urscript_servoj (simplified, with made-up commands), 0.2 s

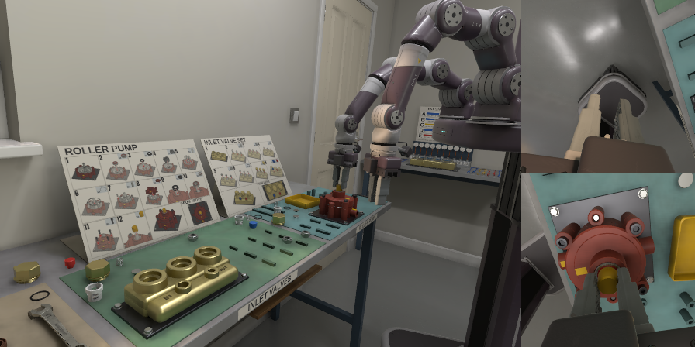R joints -34 65 14 65 0 35 -34, 473 90 118, 1 0 -100, 93 -37 1, 22. L joints 31 28 48 87 2 18 -1, 364 368 150, 0 -1 -100, 52 -85 1, 19. Torso joints 897. Base. Camera 453 1260 378, 26 -94 -20, -96 -28 5
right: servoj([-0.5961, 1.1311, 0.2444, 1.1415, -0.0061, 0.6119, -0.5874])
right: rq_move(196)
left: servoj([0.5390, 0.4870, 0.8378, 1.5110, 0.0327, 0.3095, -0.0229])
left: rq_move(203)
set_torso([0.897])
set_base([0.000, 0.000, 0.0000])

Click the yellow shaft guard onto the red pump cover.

right: servoj([-0.5972, 1.1203, 0.2475, 1.1508, -0.0062, 0.6052, -0.5866])
right: rq_move(255)
left: servoj([0.5404, 0.4821, 0.8411, 1.5165, 0.0345, 0.3044, -0.0259])
set_base([0.000, 0.000, 0.0003])
